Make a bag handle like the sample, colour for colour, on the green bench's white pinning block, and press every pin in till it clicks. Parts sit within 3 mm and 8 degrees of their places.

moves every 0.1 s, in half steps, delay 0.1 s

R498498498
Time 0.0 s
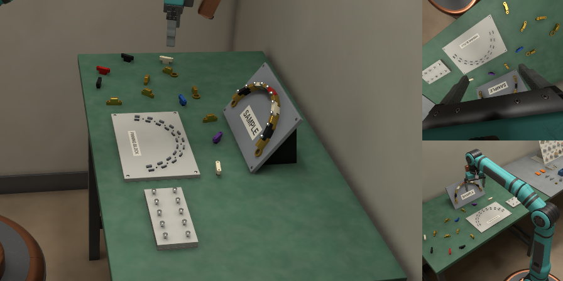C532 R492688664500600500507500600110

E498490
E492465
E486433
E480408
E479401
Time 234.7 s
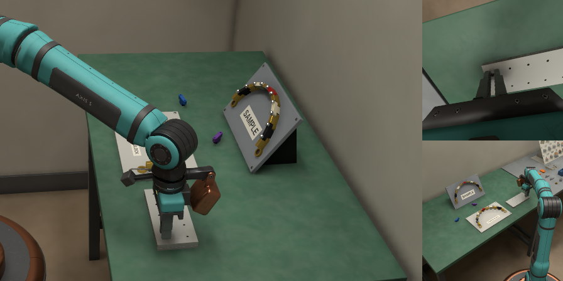C532 R497751544500600500478500598010

hold
R498484502
R497470503
R498448510
R495434523
R491432555
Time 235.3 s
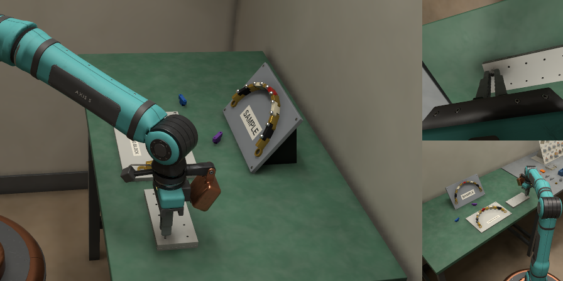C532 R497747544500600500478500598010

R486442589
R483460617
R480476631
R481488635
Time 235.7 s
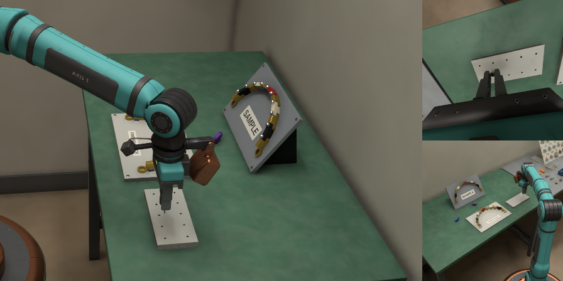C532 R495738556500600499478501598010

R479494635
R481498635
R481498637
R481498637
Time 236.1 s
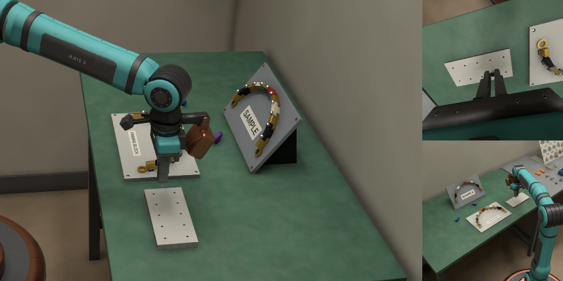C532 R492737578500600499478501598010

R479500637
R480502631
R483508619
R486518589
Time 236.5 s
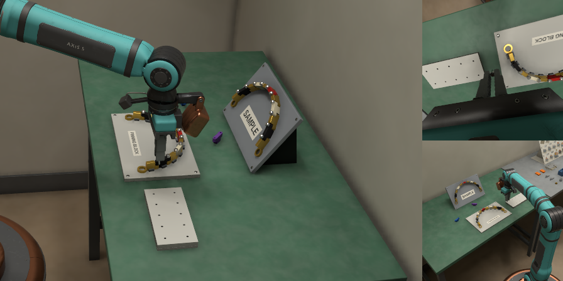C532 R489737602500600499478501598010

R491530555
R494530525
R498522510
hold
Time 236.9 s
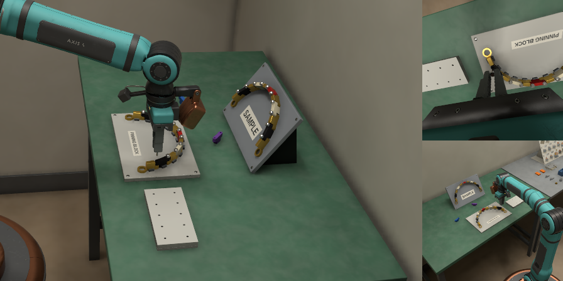C532 R488742612500600499478501598010

R498504500
hold
hold
hold
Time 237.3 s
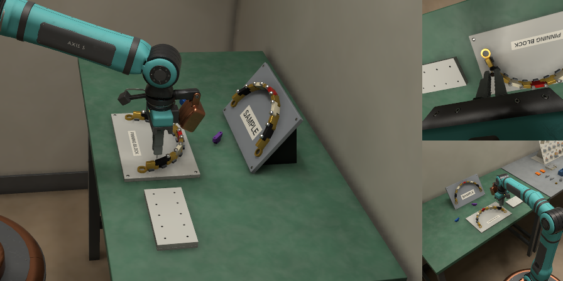C532 R488743612500600500478500598010

hold
hold
R498498500
R498498498
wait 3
R498502500
R498508500
R498514500
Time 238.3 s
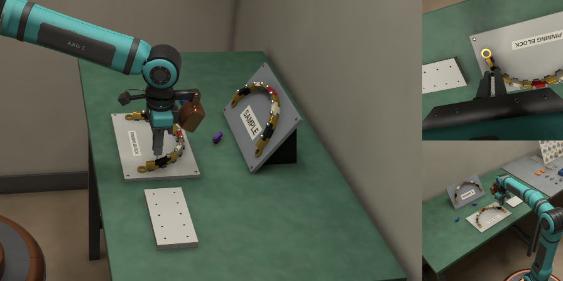C532 R488743611500600500478500598010

R498516500
R498516500
R498516502
R500512502
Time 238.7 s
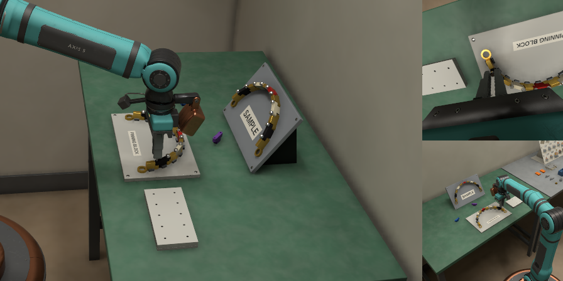C532 R488746611500600500478500598010

hold
hold
hold
hold
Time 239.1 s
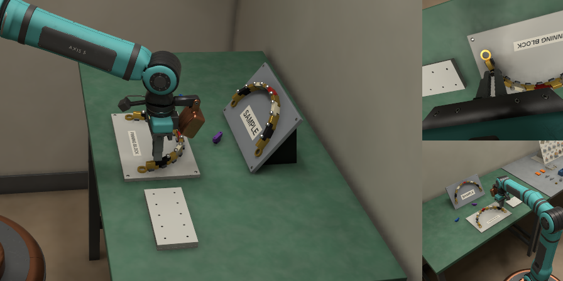C532 R488747612500600499478501598010

R498500500502502500510
R498500500502502500508
R498500500
hold
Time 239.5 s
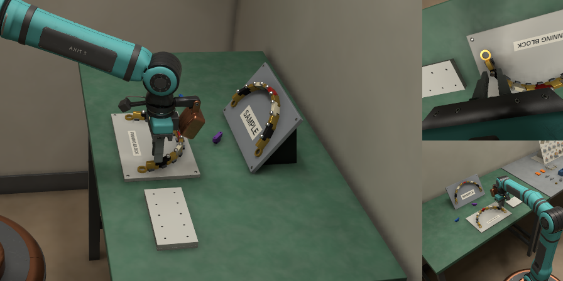C532 R488747611500600500479500598018

R498492502
R498482502
R498478500
hold
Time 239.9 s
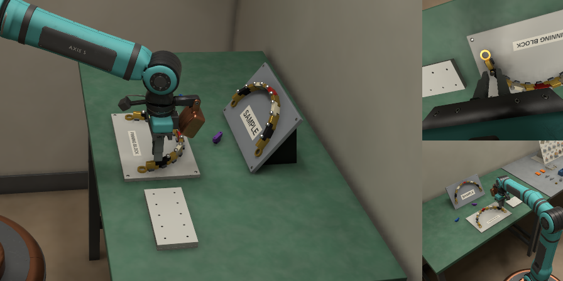C532 R488746612500600500479500598018

R498490500
hold
R498496502498500500482
hold
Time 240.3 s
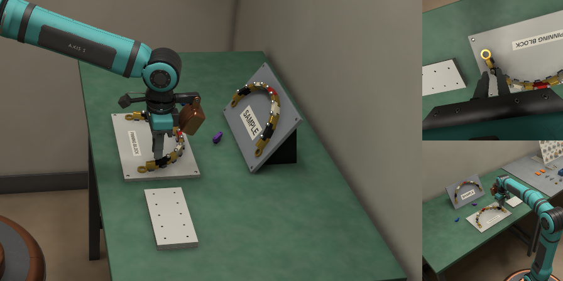C532 R488745612500600500479500598004

R498498500
hold
R498500500
R498508500
R498516500
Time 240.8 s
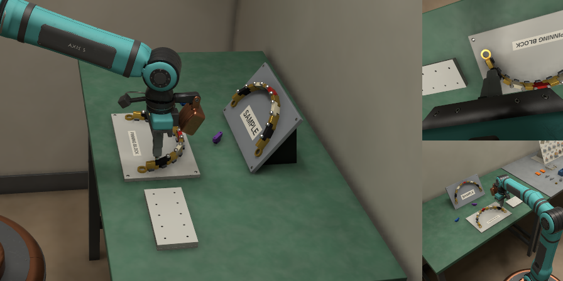C532 R488745612500600499479500598000

R498522500
R498524500
R498524500
hold
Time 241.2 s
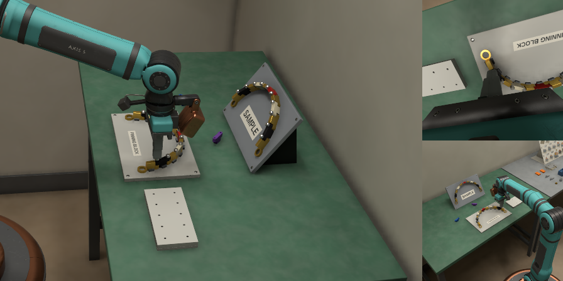C532 R488747612500600499479501598000

hold
hold
R498506500
R498498500502500500517
R498496500
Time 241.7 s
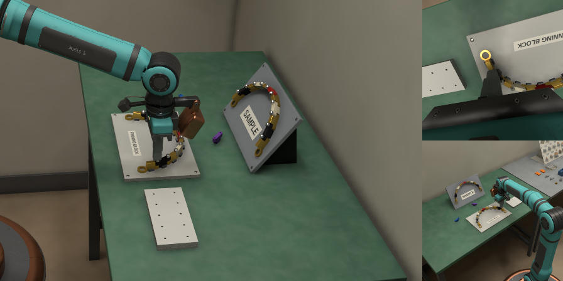C532 R488747611500600500479500598009

hold
R496494501
hold
R498502502
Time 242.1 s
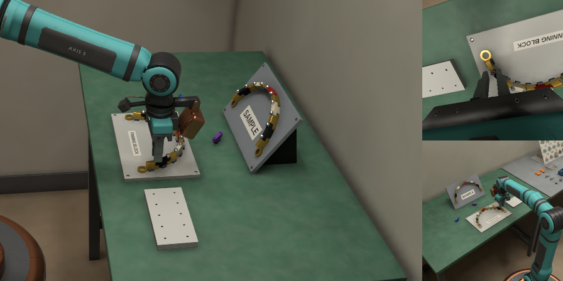C532 R488747611500600500479500598017

R498508500
R498510500
hold
hold
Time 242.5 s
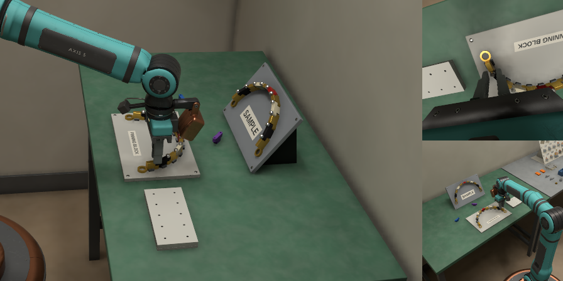C532 R488749611500600500479500598017

hold
R498498500498500500483
hold
hold
hold
